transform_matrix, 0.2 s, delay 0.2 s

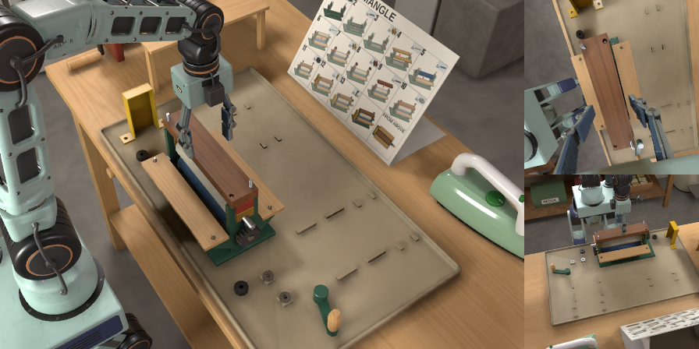R 392 82 235, 0 0 -100, 100 0 0, 76. Base. Camera -9 -695 1112, 37 55 -75, 83 -56 0
matrix: 0.005 1.000 0.002 0.392 1.000 -0.005 0.000 0.082 0.000 0.002 -1.000 0.235; gripper: 0.076
base: 0.000 0.000 0.000

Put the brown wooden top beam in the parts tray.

matrix: 0.005 1.000 0.002 0.391 1.000 -0.005 0.000 0.081 0.000 0.002 -1.000 0.212
